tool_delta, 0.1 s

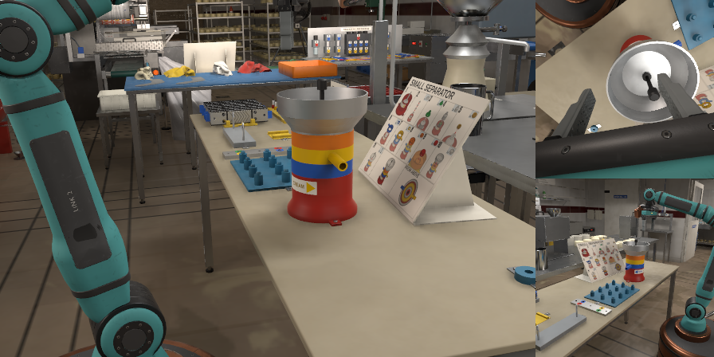R 37 64 1144, 0 100 0, 10 0 100, 80. Camera 445, -1 30 95, 100 3 0

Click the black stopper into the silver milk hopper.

done
